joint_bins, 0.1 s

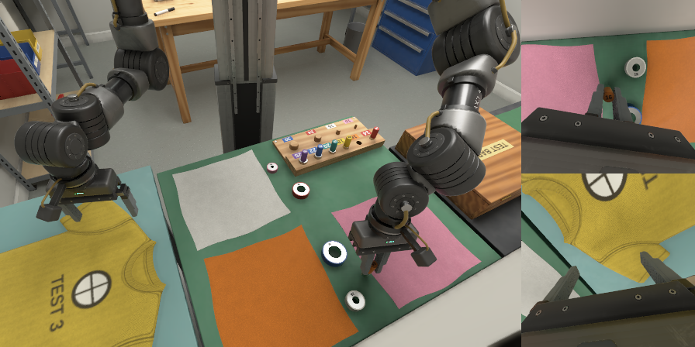R joints 2 0 18 100 -4 -102 -13, 409 -356 879, 0 0 -100, 0 -100 0, 110. L joints 47 21 -70 62 -52 -40 106, 582 204 843, 26 0 -97, 0 -100 0, 16. Torso joints 946. Base. Camera 772 -69 1406, -64 10 -76, 12 99 2

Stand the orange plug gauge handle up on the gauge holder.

128 128 128 128 128 128 128 255 129 129 130 133 123 125 132 25 128 128 128 128
